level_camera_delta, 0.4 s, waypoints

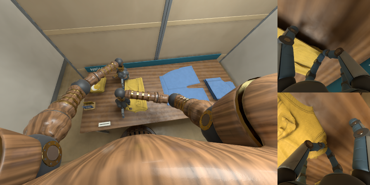R -148 905 306, -3 100 0, -100 -3 0, 2, tips 0 -8 175, 115 0 177, -1 14 175, -115 0 177. L -166 927 642, 6 100 1, -99 6 10, 0, tips 0 8 176, 115 0 177, 0 -8 175, -116 0 177. Base. Camera 969, 0 89 45, 100 0 0

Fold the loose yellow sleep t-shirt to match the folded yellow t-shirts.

R541486507498493508498t500520485i501500500m501468476r500500499 L519492505499492502501t500479485i500500500m500530475r500500499 B500500500
